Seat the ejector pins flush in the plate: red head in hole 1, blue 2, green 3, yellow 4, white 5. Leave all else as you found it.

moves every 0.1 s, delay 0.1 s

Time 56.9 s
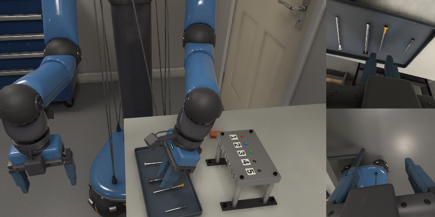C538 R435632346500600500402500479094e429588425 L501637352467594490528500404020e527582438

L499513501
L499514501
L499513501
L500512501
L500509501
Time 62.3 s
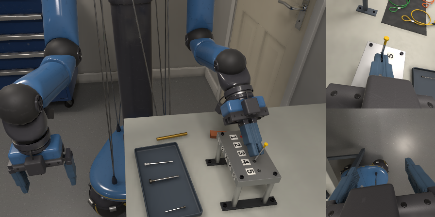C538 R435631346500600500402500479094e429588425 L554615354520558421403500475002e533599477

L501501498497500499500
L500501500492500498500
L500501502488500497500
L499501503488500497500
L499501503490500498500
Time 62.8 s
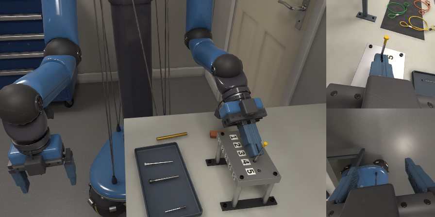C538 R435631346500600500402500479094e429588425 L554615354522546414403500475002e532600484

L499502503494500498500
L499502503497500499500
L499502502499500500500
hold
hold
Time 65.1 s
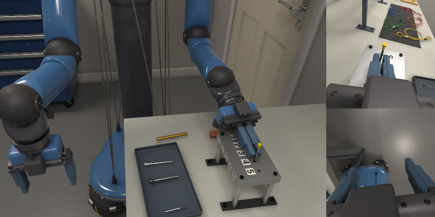C538 R435631346500600500402500479094e429588425 L554617355524532408403500475009e532600488

hold
hold
hold
hold
L498495502504502500500
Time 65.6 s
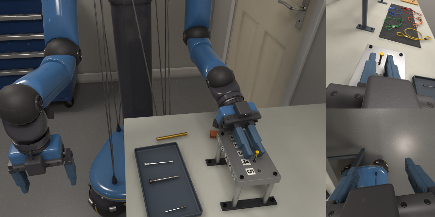C538 R435631346500600500402500479094e429588425 L554617355524532408403500475020e532600488

L494490504508505501500
L485490506514510501500
L477492508519515500500
L470495508521520499500
L467500508522522498500
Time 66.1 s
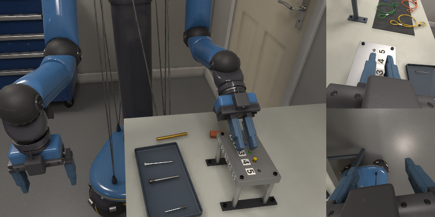C538 R435631346500600500402500479094e429588425 L546613358507554416400504493020e532600483

L468505509523523497500
L469508510523523495500
L471510510522523493500
L473512511521523492500
L474514513520523490500
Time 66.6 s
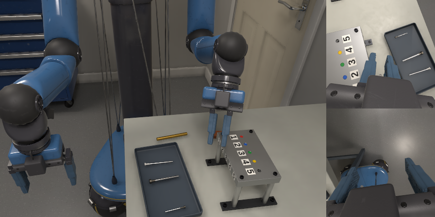C538 R435631346500600500402500479094e429588425 L529616363484584447408506538020e533596467

L475515514519523489500
L476516514518523488500
L476517514517523487500
L476517514516523486500
L476517513514524484500
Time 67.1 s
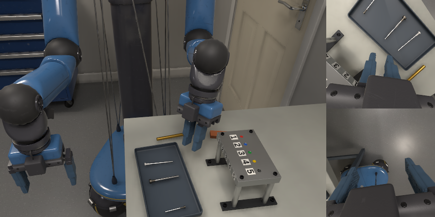C538 R435631346500600500402500479094e429588425 L516626371491599486435505576020e527592454

L476517511512524483500
L477516510511523483500
L480515508509521483500
L483514506506518483500
L489511504504513487500
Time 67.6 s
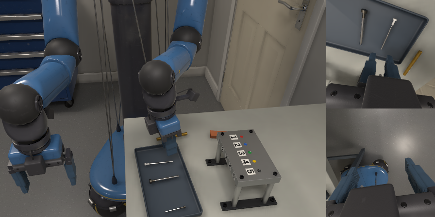C538 R435632346500600500402500479094e429588425 L503635376522597505474501597020e515587449

L495506501503508491500
L499503500501503495500
hold
hold
hold
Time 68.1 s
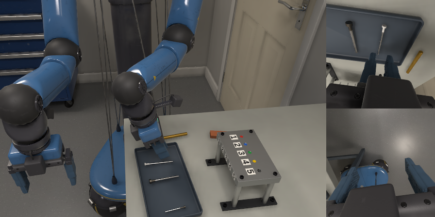C538 R435631346500600500402500479094e429588425 L501638377534594505484500599020e512586447

L500506499500500500493
L500512497
L500514497
L500513498
L500512500
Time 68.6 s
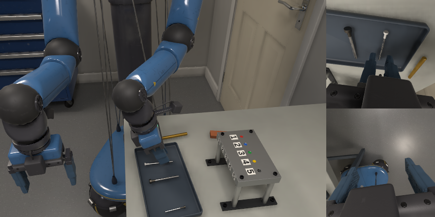C538 R435632346500600500402500479094e429588425 L501643376534594505484500599013e512585446

L500510501
hold
L500501500
L500501500500500501487
hold
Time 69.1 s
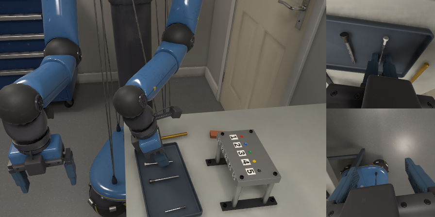C538 R435631346500600500402500479094e429588425 L501646376534594505484500599003e512585446

L501501500500500500500
hold
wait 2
L502495499500499502500
L505489497499498506500
L511482492498496510500
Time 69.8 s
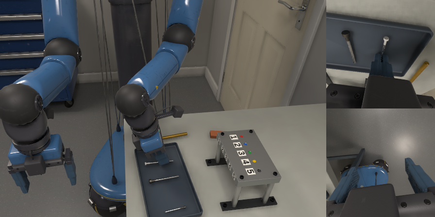C538 R435632346500600500402500479094e429588425 L502644375529595505483500599002e514586447

L517478488498494514500
L524474482497491518500
L529471478495489520500
L532467476493488522500
L534464476491488523500
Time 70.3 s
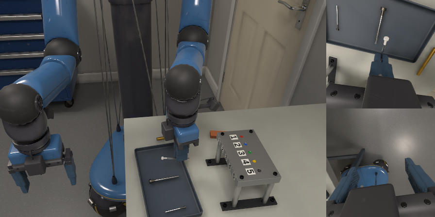C538 R435631346500600500402500479094e429588425 L516629365495600499466499594002e527586444

L534464478490488523500
L535466480489488523500
L538471481487488523500
L542477481486488522500
L543485483486488521500
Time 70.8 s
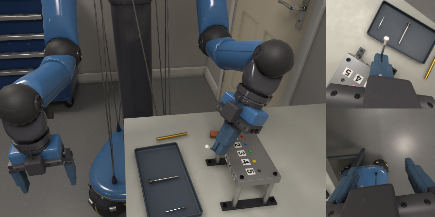C538 R435631346500600500402500479094e429588425 L537612354456585472445500584002e544585444

L542492485486488519500
L536500488487489516500
L528504491488491513500
L516505495491494509500
L507505498494496506500
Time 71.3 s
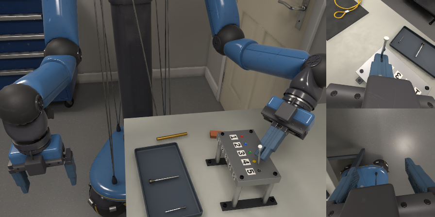C538 R435631346500600500402500479094e429588425 L554611348442561446431500573002e552587450

L502503500497498503500
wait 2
L500500500
hold
L499502499
L498505498
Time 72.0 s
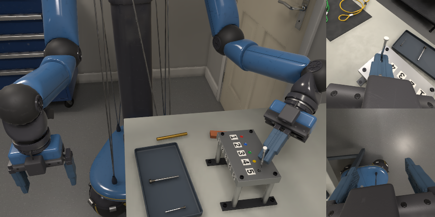C538 R435631346500600500402500479094e429588425 L555612347442558443430500572002e552588451

L498505498
L499504500
L501503501
L501502501
L501501501
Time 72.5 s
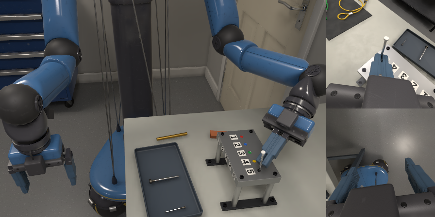C538 R435631346500600500402500479094e429588425 L554615347442558443430500572002e552588451

L500502501
L499502500
L498502499500500500500
L498501499499500501500
L499501499498500503500
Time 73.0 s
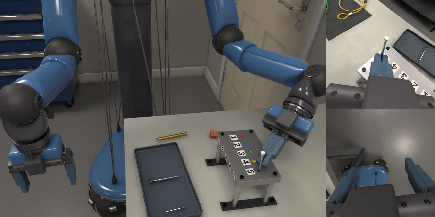C538 R435631346500600500402500479094e429588425 L554615347441557443430500572002e552588452

L501500500494500506500
L502500502491500509500
L503500503490500510500
L503501503491500509500
L502501502495500505500
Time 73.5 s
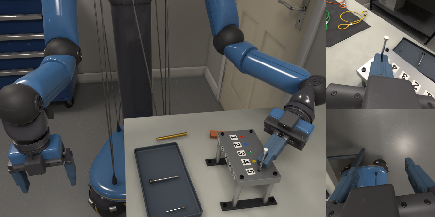C538 R435631346500600500402500479094e429588425 L555615348433537435430500572002e553589454

L501501501
hold
L500501500
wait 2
L501501501500500500510
L501501501500500500506
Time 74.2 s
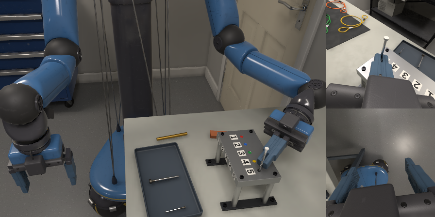C538 R435631346500600500402500479094e429588425 L555616348433536435430500572002e554589455

L501502500
L500502500
L500502500500500500508
hold
hold
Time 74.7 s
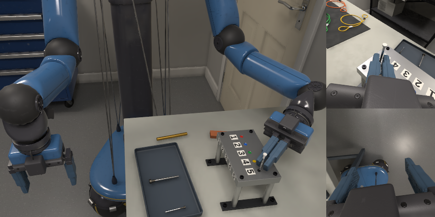C538 R435631346500600500402500479094e429588425 L555617348433536435430500572007e554589455

hold
hold
hold
hold
hold
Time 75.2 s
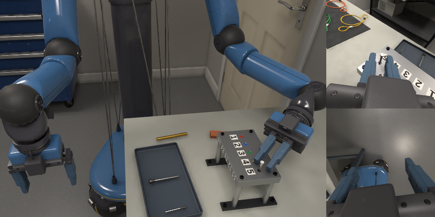C538 R435631346500600500402500479094e429588425 L555617348433536435430500572020e554589455

L501493502500500500520
L503485504
L507477507
L510471510
L513470513
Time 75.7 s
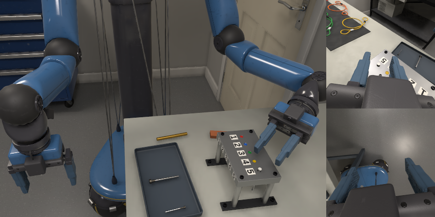C538 R435632346500600500402500479094e429588424 L558607351433536435430500572040e554589456

L514473514
L511480511
L507488507
L503494504
hold
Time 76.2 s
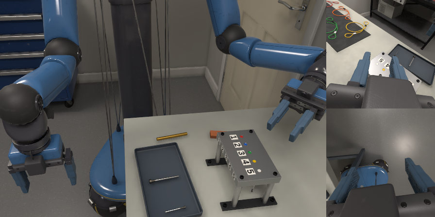C538 R435631346500600500402500479094e429588425 L563598356433536435430500572040e556590458

hold
hold
hold
hold
hold
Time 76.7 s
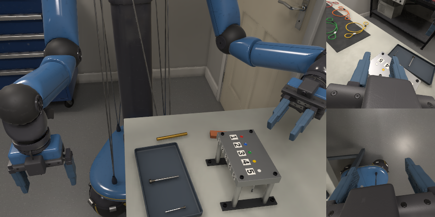C538 R435631346500600500402500479094e429588425 L563598356433536435430500572040e556590458

hold
hold
hold
hold
hold
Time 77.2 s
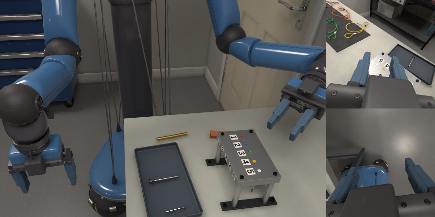C538 R435631346500600500402500479094e429588425 L563598356433536435430500572040e556590458

done
